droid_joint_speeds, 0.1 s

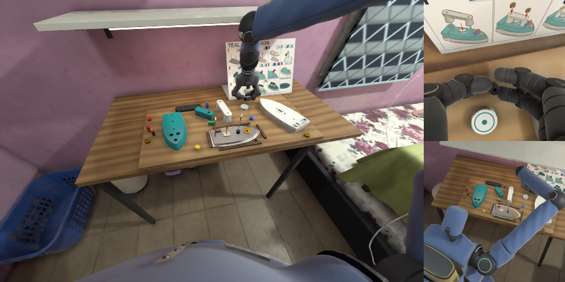R joints 124 24 -127 102 -64 5 -107, 859 -156 43, 32 -13 -94, -1 -99 14, 5, tips 0 -15 159, 15 9 159, -15 15 160. Torso joints 465. Base. Head 3 48. Camera 135 0 478, 67 3 -75, 5 -100 0

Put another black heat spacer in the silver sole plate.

[0.08, -0.03, -0.08, 0.03, 0.07, 0.05, 0.04, 0.99, 0.000, 0.000, 0.000, 0.000, 0.000, 0.000, 0.000, 0.000, 0.000, 0.007, 0.000, 0.000, 0.00, 0.00, 0.00]
